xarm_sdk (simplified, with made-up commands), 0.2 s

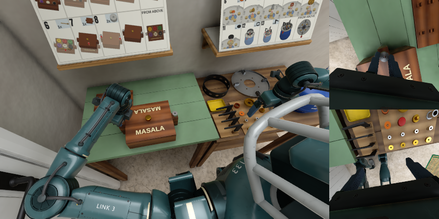R 320 -201 153, 0 0 -100, 0 -100 0, 110. L 425 399 118, 12 22 -97, 85 -52 -2, 24. Base. Camera 77 255 686, 54 -8 -84, -20 -98 -3
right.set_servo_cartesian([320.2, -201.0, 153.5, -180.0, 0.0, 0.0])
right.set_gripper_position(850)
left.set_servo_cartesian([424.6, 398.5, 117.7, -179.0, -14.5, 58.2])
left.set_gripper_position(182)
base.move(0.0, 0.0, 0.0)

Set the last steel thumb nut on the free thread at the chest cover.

right.set_servo_cartesian([320.2, -201.1, 153.5, -180.0, 0.0, 0.0])
left.set_servo_cartesian([426.4, 402.1, 114.7, -179.0, -14.6, 58.1])
left.set_gripper_position(106)
base.move(0.1, 0.0, 0.0)
